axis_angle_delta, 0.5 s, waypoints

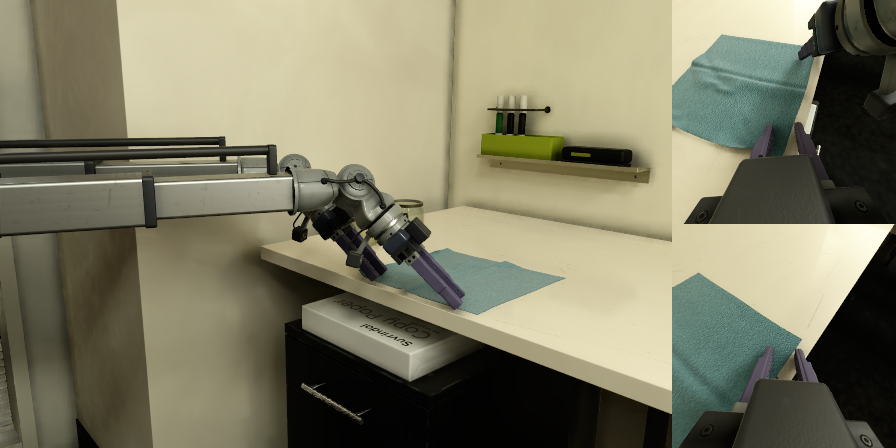R 851 -603 757, 38 -60 -70, -84 -54 0, 30. L 850 -423 757, 27 -66 -70, -92 -39 0, 30. Camera 149 -1140 1068, 63 74 -22, 76 -65 0

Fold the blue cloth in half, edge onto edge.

right position: 0.0 0.0 -0.2; rotation: 0.85 0.49 0.16 0.9; gripper: 2.6
left position: 0.0 0.0 -0.2; rotation: 0.98 0.22 -0.01 1.0; gripper: 2.7
